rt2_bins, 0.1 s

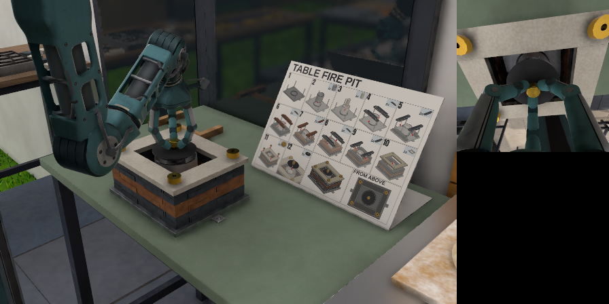R 310 222 147, 0 0 -100, -31 -95 0, 18, tips 0 -17 152, 15 9 152, -15 9 152. Base. Camera 15 -743 603, 37 82 -44, 91 -42 -2

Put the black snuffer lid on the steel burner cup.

0 129 128 125 128 128 128 250 128 128 128 128 128 128 128 128 128 128 128 128
